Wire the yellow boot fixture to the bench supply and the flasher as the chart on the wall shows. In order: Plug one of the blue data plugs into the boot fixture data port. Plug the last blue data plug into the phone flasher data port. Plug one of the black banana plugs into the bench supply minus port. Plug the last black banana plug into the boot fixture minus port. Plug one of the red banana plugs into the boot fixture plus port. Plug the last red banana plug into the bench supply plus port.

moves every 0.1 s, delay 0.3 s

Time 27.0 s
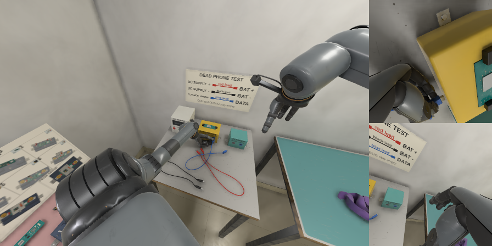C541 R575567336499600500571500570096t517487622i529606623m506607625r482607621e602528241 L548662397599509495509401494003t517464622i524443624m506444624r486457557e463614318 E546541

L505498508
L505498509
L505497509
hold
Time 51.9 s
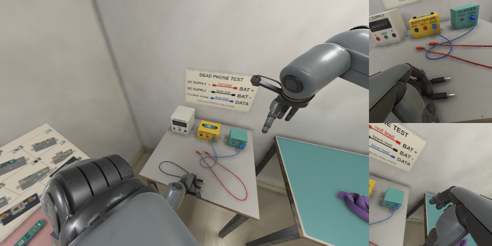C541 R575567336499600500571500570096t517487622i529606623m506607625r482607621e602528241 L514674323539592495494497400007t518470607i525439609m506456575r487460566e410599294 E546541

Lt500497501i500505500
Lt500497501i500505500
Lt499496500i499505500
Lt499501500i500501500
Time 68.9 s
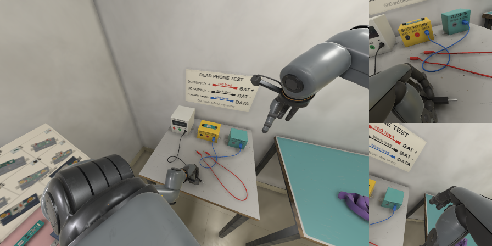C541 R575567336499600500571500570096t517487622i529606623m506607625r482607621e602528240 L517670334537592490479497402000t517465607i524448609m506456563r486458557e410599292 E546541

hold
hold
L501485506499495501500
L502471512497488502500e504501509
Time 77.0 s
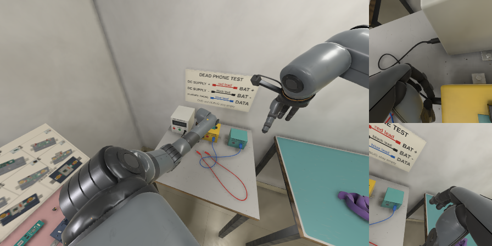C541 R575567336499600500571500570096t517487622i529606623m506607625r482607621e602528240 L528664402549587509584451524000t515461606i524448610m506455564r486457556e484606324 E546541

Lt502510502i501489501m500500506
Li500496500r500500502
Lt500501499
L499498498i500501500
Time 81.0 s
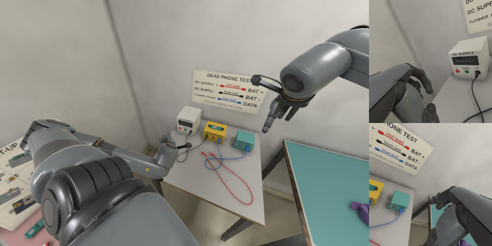C541 R575567336499600500571500570096t517487622i529606623m506607625r482607621e601528242 L483633361515593535546524415008t518471608i525436609m506457575r487460566e402564312 E546541

L499500500 B500500558
R499500501 B500500562
B500500566
B500500571
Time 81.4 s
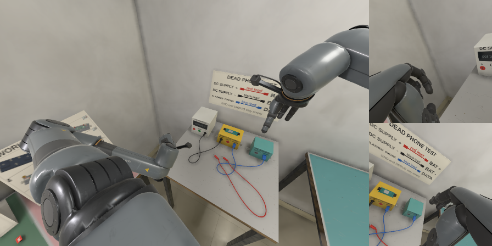C541 R575567336499600500571500570096t517487622i529606623m506607625r482607621e602528241 L483633361515593535546524415008t518471608i525436609m506457575r487460566e403564313 E546541

B500500574
R499499500 B500500577
L499500499 B500500579
B500500582
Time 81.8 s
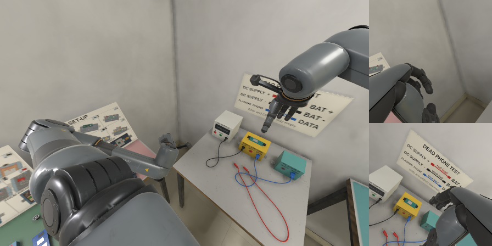C541 R575567336499600500571500570096t517487622i529606623m506607625r482607621e601528244 L483633361515593535546524415008t518471608i525436609m506457575r487460566e401564311 E546541

B500500582
B500500583
R500500499 B500500585
B500500585
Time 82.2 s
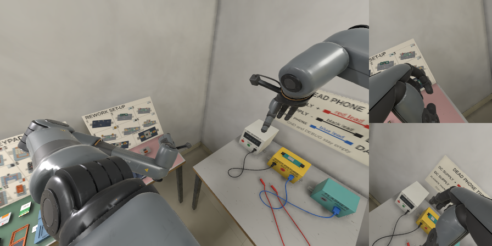C541 R575567336499600500571500570096t517487622i529606623m506607625r482607621e601528244 L483633361515593535546524415008t518471608i525436609m506457575r487460566e401564310 E546541

B500500584
B500500583
B500500580
B500500577
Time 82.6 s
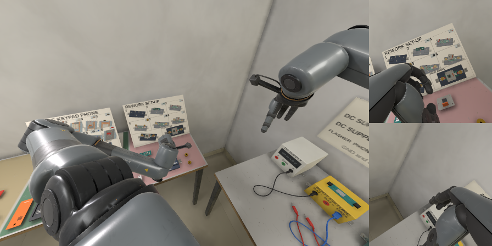C541 R575567336499600500571500570096t517487622i529606623m506607625r482607621e602528241 L483633361515593535546524415008t518471608i525436609m506457575r487460566e403564313 E546541

B500500575
B500500572
B500500568
B500500563
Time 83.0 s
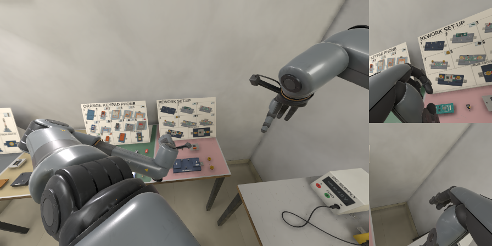C541 R575567336499600500571500570096t517487622i529606623m506607625r482607621e602528241 L483633361515593535546524415008t518471608i525436609m506457575r487460566e404564313 E546541

B500500558
L501499500 B500500552
R501500499 B500500548
R501500499 B500500543
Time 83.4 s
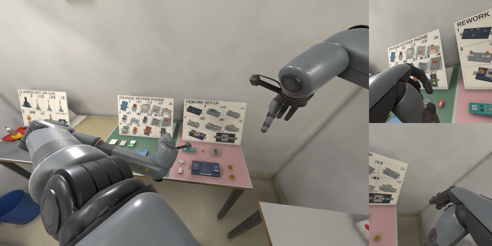C541 R575567336499600500571500570096t517487622i529606623m506607625r482607621e602528241 L483633361515593535546524415008t518471608i525436609m506457575r487460566e404564313 E546541

R501500499 B500500536
B500500530
L501500499 B500500524
B500500518
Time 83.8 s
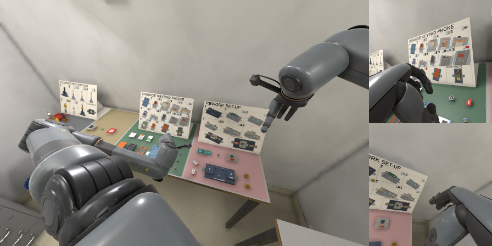C541 R575567336499600500571500570096t517487622i529606623m506607625r482607621e602528242 L483633361515593535546524415008t518471608i525436609m506457575r487460566e403564312 E546541

R501500499 L501500500 B500500511
hold
hold
hold
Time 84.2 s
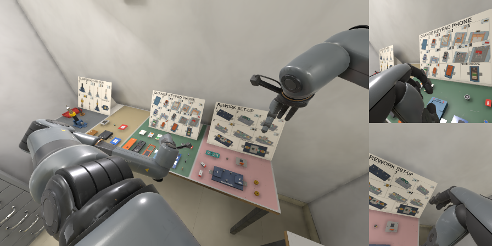C541 R575567336499600500571500570096t517487622i529606623m506607625r482607621e602528241 L483633361515593535546524415008t518471608i525436609m506457575r487460566e404564313 E546541

B500500500 E495500
E480500
E455500
E425500
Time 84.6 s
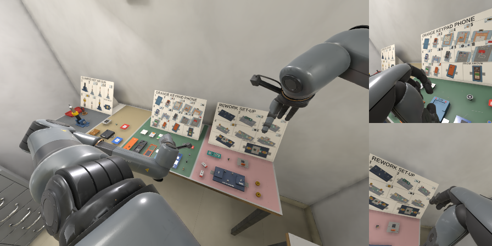C541 R575567336499600500571500570096t517487622i529606623m506607625r482607621e602528241 L483633361515593535546524415008t518471608i525436609m506457575r487460566e404565313 E546541

E397500
E373500
E354500
E341500
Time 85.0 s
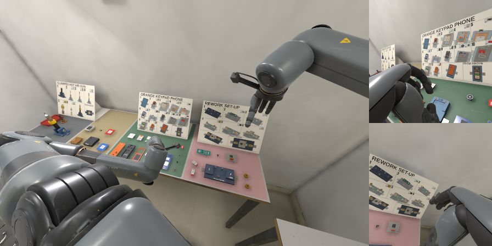C541 R557567347499600500559500581096t517487622i529606623m506607625r482607621e599528257 L462633357509593537560524423008t518471608i525436609m506457575r487460566e392565296 E537541

E336500
E338500
E346500
E361500
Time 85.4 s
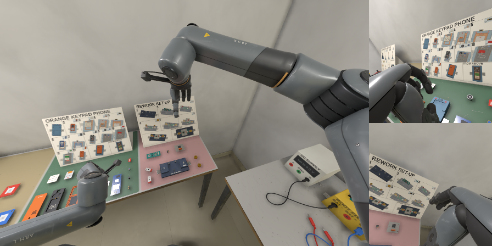C541 R482567359499600500503500600096t517487622i529606623m506607625r482607621e567528309 L398633313487593535593524471008t518471608i525436609m506457575r487460566e374565223 E502541

E384500
E411500
E441500
hold
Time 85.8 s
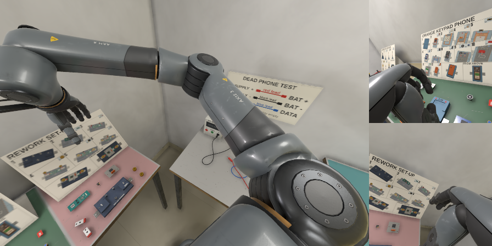C541 R400567312500600499433500575096t517487622i529606623m506607625r482607621e497528334 L371633221466593517587524542008t518471608i525436609m506457575r487460566e415565139 E459541

hold
hold
hold
hold
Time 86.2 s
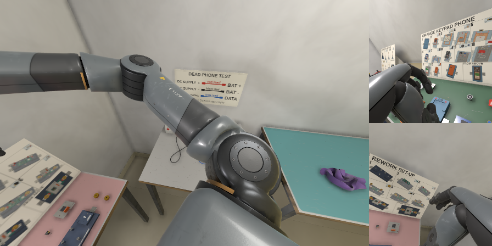C541 R383567284500600499417500556096t517487622i529606623m506607625r482607621e471528330 L377633189463593508574524563008t518471608i525436609m506457575r487460566e440565121 E444541

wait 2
Rm500499500
Rm500485500r501492501
Rm500453486r503463497
Ri500499500m500445466r505438472
Rm500458454r504446451
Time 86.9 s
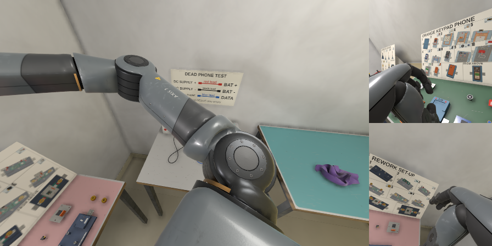C541 R383567282500600499416500554096t517487622i529606623m506603625r482605621e470528329 L378633187463593507573524564008t518471608i525436609m506457575r487460566e442565120 E444541

Rm500482465r502472455
Rr500494475
Rm500498494r500498492
Rr500500495
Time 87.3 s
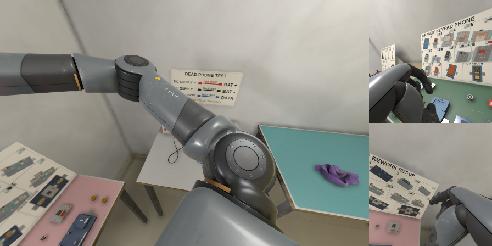C541 R383567283500600499416500554071t517487622i529605624m506546581r487540578e470528329 L378633187463593507573524564008t518471608i525436609m506457575r487460566e442565120 E444541

R507504504500503500500t500505502i499490502r500501496
R518511512499507501500t500511502i498484500
R529518519498511502500i499485498
R537523525497514502500t500510500i499489492
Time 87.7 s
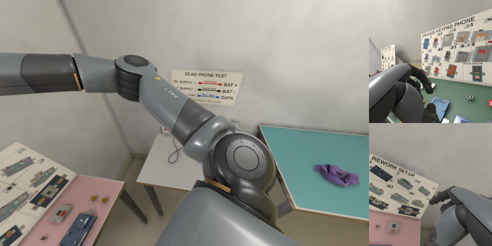C541 R384568283500600499417500556069t517488622i529603624m506544575r487540568e471528330 L378633187463593507573524564008t518471608i525436609m506457575r487460566e442565120 E444541

R541526528497516502500t500509496i499489486
R544528529497517501500t500511491i499489488
R544528528498518501500t500512485i499490492
R544528528498518502500t500511487i499490497
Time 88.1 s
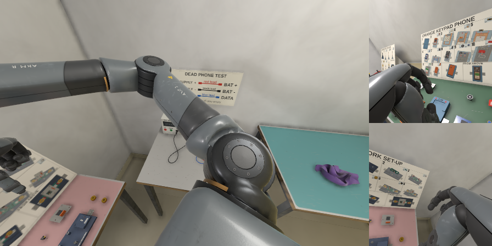C541 R398577293496600496430500572044t517502623i527582617m506544575r487540567e482531341 L378633187463593507573524564008t518471608i525436609m506457575r487460566e442564120 E444541

R544528528498517503500t500510492i499494499
R544528529498517502500t500510497i500495500
R545529529499518502500t500510499i500496500
R544529528499518502500t501504499i500495498m500500499r500500499
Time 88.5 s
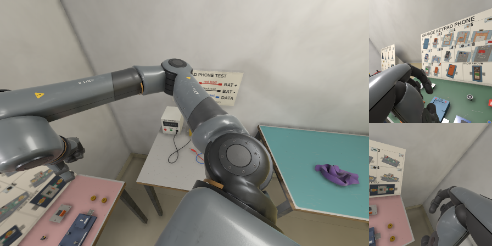C541 R418590306490599494452501587024t517517608i526570609m506544575r487540567e498535350 L378633187463593507573524564008t518471608i525436609m506457575r487460566e442565120 E444541

R543527527499517503500t500497500i500498500m500501500r500500499
R544528528499518503500t500500501m500500501r500499500
R545528528499518503500t500502500m500500501r500500501
R544528528500517503500t500504500
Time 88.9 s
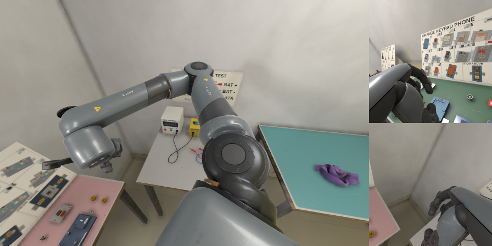C541 R437603319484599495477501597014t518524607i526565608m506544574r487540566e516538354 L378633187463593507573524564008t518471608i525436609m506457575r487460566e442564120 E444541

R544528528500517503500t500504498i499495498m500500499r500500499
R543528527500518503500t501511496i499488494m500500497r500500497
R544528527501518503500t500501500i500498500m500500499r500500499
R544528528501517503500i500505502m500500501r500500501
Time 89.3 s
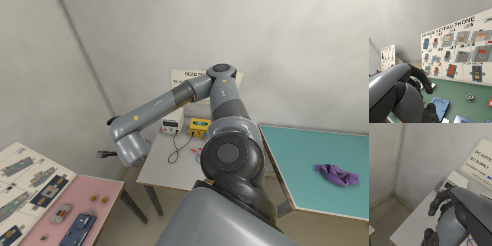C541 R456615331478598499504502600012t518526607i526565609m506544575r487540567e534539354 L378633187463593507573524564008t518471608i525436609m506457575r487460566e442564120 E444541

R544528528501517503500
R544528528501518503500
R544528527501518502500
R544528527501517502500
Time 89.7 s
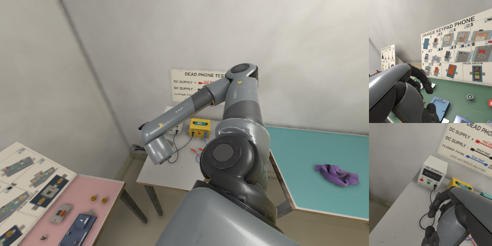C541 R475628344473596506530502595010t518528607i526564608m506544575r487540566e549537349 L378633187463593507573524564008t518471608i525436609m506457575r487460566e442565120 E444541

R543528527502517503500
R543527527502518503500
R543527527502517502500
R541526525502516502500
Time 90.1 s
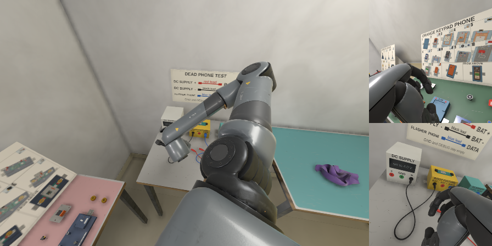C541 R494641357472595515555502584011t518527607i526565609m506544575r487540567e556536346 L378633187463593507573524564008t518471608i525436609m506457575r487460566e442565120 E444541

R537524523502515502500
R532521520502513502500
R527518517502511501500
R522513513502509500500
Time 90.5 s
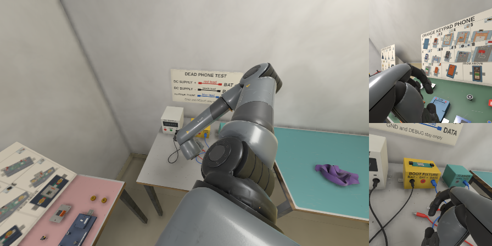C541 R512652369473593525574503568011t518527607i526565609m506544575r487540567e558538345 L378633187463593507573524564008t518471608i525436609m506457575r487460566e442565120 E444541

R514508509501506500500
R506504504
R501501500500501500500
hold
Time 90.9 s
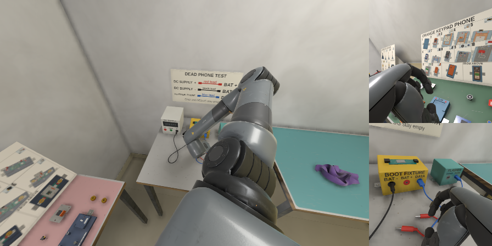C541 R522658375476592531582503557011t518527607i526565609m506544575r487540567e557540346 L378633187463593507573524564008t518471608i525436609m506457575r487460566e442564120 E444541

hold
hold
R511505510500494500500
R521511519500489500500
R523517519500489500500
